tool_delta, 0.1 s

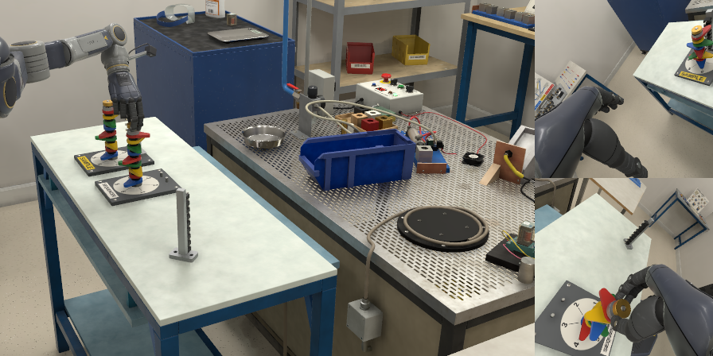R -346 696 1865, 0 100 0, 44 0 -90, 22, tips 16 27 124, 24 63 125, 6 65 125, -10 43 56, -22 42 51. L -726 544 1794, 0 100 0, 5 0 -100, 96, tips 15 12 123, 21 -106 124, 4 -106 125, -13 -107 122, -28 -104 102. Base. Camera 886, 1 41 91, 100 -2 0

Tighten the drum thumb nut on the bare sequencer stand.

R498500499500499487503t500498500i500502500m500502500r500500500l500500500 L499500500500500500500 B500500500
